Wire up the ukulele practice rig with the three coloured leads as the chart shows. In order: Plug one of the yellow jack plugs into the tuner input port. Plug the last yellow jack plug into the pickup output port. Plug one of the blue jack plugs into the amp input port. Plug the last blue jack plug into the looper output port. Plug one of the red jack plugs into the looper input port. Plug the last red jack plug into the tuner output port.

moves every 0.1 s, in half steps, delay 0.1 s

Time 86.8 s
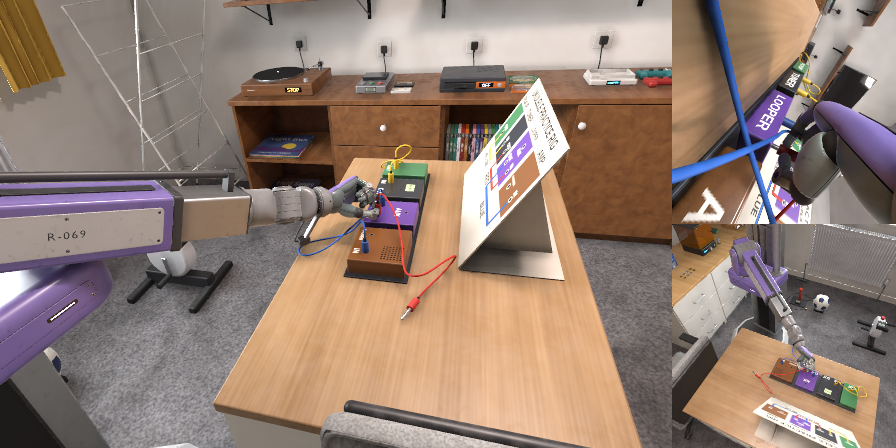C533 R514623451594531483517500598000t515536604i519557603m507532570r492529564l483531556e446594416

R502514498t506522485i505480485
hold
hold
hold
hold
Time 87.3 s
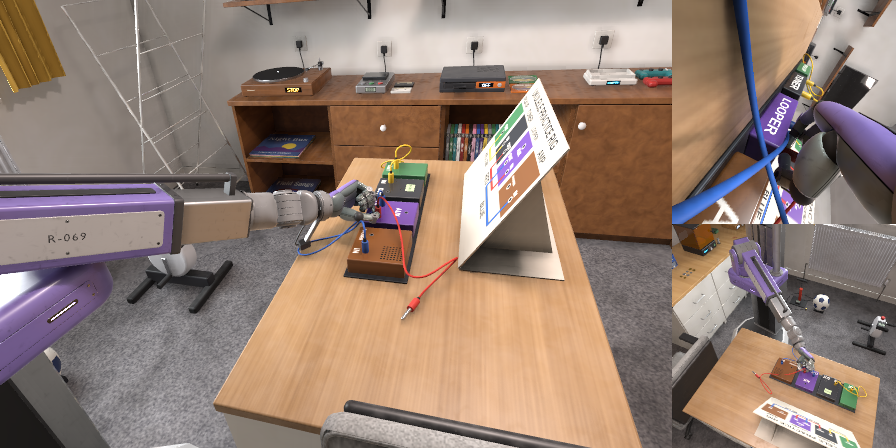C533 R514625451594531483517500598000t515537605i519557603m507532570r492529564l483531556e446596417

hold
hold
R500502498t505521486i504481486r499500500l500500502
R498500500t504513491i502489492m500501506r500500503l501499504
R498498500t503500498i500502500m500501507r500501506l500501511
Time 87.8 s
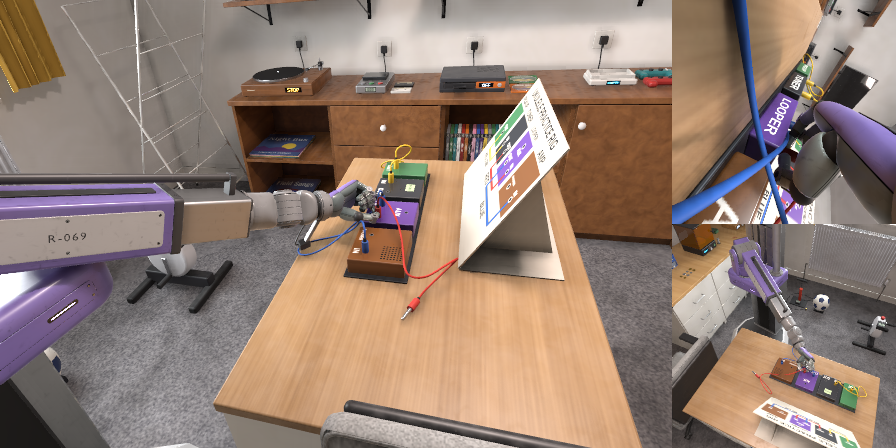C533 R514624452594531483517500598000t515537605i519557603m507532570r492529564l483531557e446596417

Rt501493500i498509502m499503513r500502511l500501509
Rt500492500i497510502m499503509r499502508l500501507
Rt500492501i497509502m499503508r499502506
Rt501497500i498506501m500501504l500501502
Rm500501502r500500502l500501502
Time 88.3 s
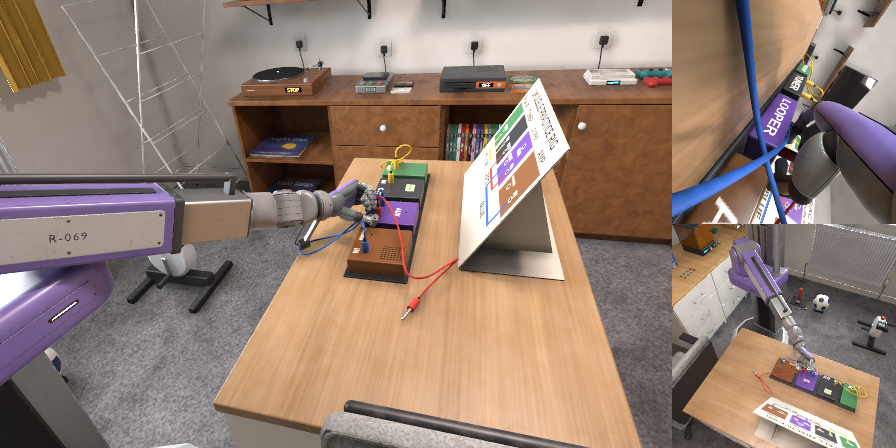C533 R514625452594531483517500598009t517528605i518567605m506536585r491531576l482531567e445596417

Rt501501500i499502500m500500502r500500501l500501504
Rt500501500
R492486492i500498500m500500501l500500502
R475460483502500498500i501497500
R466440464504496498500
R464432442502488502500
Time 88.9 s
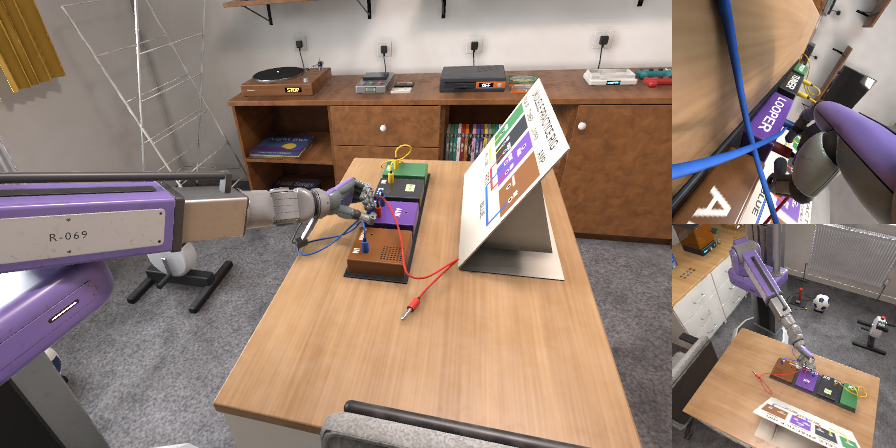C533 R511621450594530484517500598008t518529604i517568606m506536587r491532578l482532570e443593415

R472442436498484508500
R487456447498484508500
R497470458496486508500
R500476460496488508500
R499474458494488508500
